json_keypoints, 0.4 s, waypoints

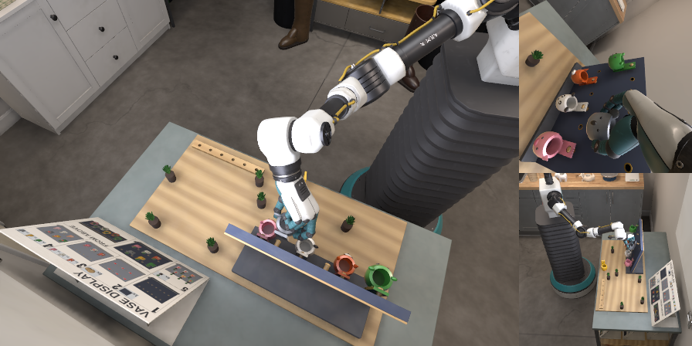R 546 -550 249, 31 -24 -92, 50 86 -6, 47, tips 15 12 124, 24 74 126, 6 74 125, -10 43 56, -22 41 51. Base. Camera 805 -565 914, -49 -11 -86, -20 98 -1
{"arm": {"points": [509.7, -521.5, 359.9, 529.7, -578.8, 251.2, 563.1, -521.1, 247.4], "thumb": [15.4, 12.2, 124.5], "index": [23.8, 74.2, 125.5], "middle": [6.1, 73.8, 125.5], "ring": [-9.7, 43.3, 55.5], "little": [-21.9, 41.4, 51.0]}, "base": [0.0, 0.0, 0.000]}

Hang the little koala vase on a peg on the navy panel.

{"arm": {"points": [520.8, -523.5, 356.9, 546.9, -576.1, 249.1, 573.0, -531.1, 246.0], "thumb": [14.4, 25.2, 123.5], "index": [22.7, 67.7, 124.6], "middle": [6.4, 67.6, 124.2], "ring": [-9.8, 43.5, 55.4], "little": [-21.2, 40.6, 51.8]}, "base": [0.0, 0.1, 0.000]}
